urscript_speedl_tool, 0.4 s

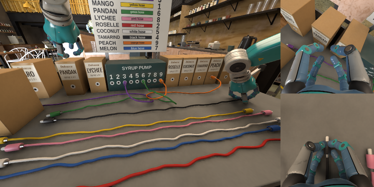R 488 229 406, 63 77 12, -41 46 -79, 17, tips 0 -10 124, 11 0 124, 0 20 122, -20 0 122. L -262 29 400, -42 66 62, 13 -64 76, 25, tips 0 19 123, 19 0 123, 0 -19 123, -20 0 124. Base. Head -20 27. Camera 248, 0 46 89, 100 0 0

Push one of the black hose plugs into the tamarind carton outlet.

speedl(in_tool([0.014, -0.012, -0.023, 0.00, 0.00, 0.00]), a=5) # right
rq_move(255) # right
set_thumb([0.000, 0.009, -0.007]) # right
set_index([-0.018, 0.000, -0.013]) # right
set_middle([0.000, -0.025, -0.009]) # right
set_ring([0.025, 0.000, -0.009]) # right
speedl(in_tool([0.000, 0.000, 0.000, 0.00, 0.00, 0.00]), a=5) # left
rq_move(204) # left
set_thumb([0.000, 0.000, 0.000]) # left
set_index([0.000, 0.000, 0.000]) # left
set_middle([0.000, 0.000, 0.000]) # left
set_ring([0.000, 0.000, 0.000]) # left
set_base([0.000, 0.000, 0.000])
set_head([0.00, 0.00])
